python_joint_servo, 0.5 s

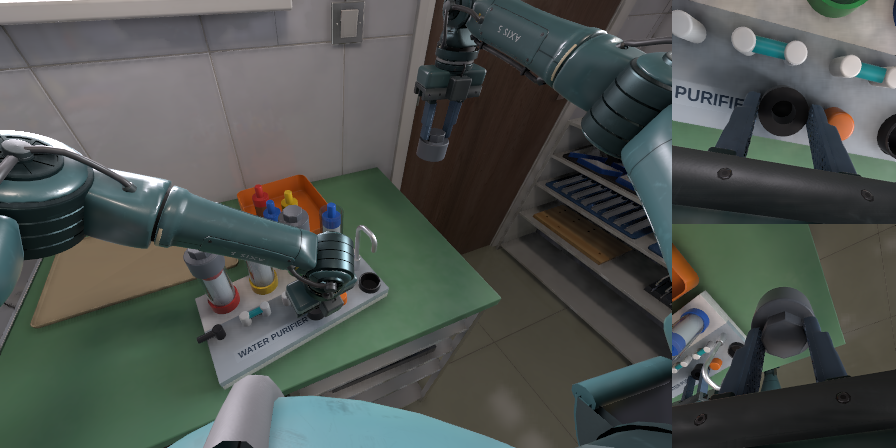R joints 101 36 -90 46 -88 100 -166, 602 -361 1099, 0 1 -100, -6 -100 -1, 36. L joints 94 -5 -120 92 -104 67 121, 414 -58 866, 30 9 -95, 30 -95 1, 43. Torso joints 428. Base. Camera 110 -21 1361, 71 -18 -68, -25 -97 0
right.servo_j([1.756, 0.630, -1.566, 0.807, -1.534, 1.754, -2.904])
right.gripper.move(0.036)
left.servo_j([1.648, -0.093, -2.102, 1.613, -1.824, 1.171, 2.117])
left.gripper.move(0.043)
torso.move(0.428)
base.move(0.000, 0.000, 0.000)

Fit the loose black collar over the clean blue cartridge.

right.servo_j([1.756, 0.630, -1.565, 0.809, -1.534, 1.754, -2.903])
right.gripper.move(0.027)
left.servo_j([1.708, -0.066, -2.053, 1.660, -1.780, 1.203, 2.077])
left.gripper.move(0.036)
